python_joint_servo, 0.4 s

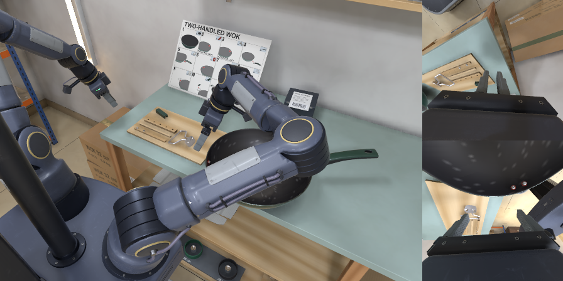R joints 37 54 71 97 -45 77 -59, 435 -105 132, -19 34 -92, -95 -29 9, 110. L joints 26 17 8 113 -6 30 -49, 455 307 103, 33 -20 -92, 52 86 0, 18. Torso joints 529. Base. Camera -159 -480 746, 64 37 -67, 50 -86 0
right.servo_j([0.642, 0.936, 1.239, 1.701, -0.792, 1.351, -1.023])
right.gripper.move(0.110)
left.servo_j([0.460, 0.292, 0.139, 1.967, -0.102, 0.521, -0.858])
left.gripper.move(0.018)
torso.move(0.529)
base.move(0.000, 0.000, 0.000)

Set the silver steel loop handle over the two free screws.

right.servo_j([0.165, 1.012, 0.983, 1.533, -0.976, 1.338, -0.580])
left.servo_j([0.461, 0.293, 0.139, 1.968, -0.102, 0.518, -0.858])
